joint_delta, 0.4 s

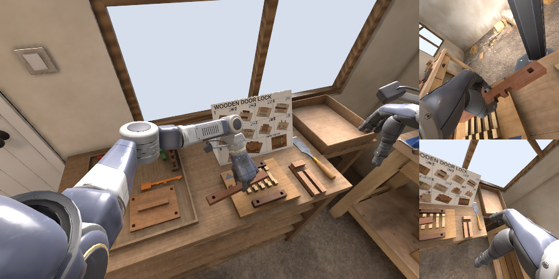R joints 50 85 -56 99 63 -97 37, 529 -241 409, 0 0 -100, 100 0 0, 96, tips 15 -12 123, 21 106 124, 4 106 125, -13 107 122, -28 104 102. L joints 15 72 -94 47 118 -83 -107, 492 40 115, 0 -4 -100, 69 72 -3, 16, tips 15 -25 124, 15 -67 125, 6 -45 62, -10 -43 56, -22 -42 51. Torso joints 686. Base. Head 20 45. Camera 110 26 729, 66 24 -71, 34 -94 0

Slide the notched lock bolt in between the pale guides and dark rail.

R499500499497499501499500t500500500 L498500501496501499498485t501485496i502514496m500500500r500500500l500500500 B493525425
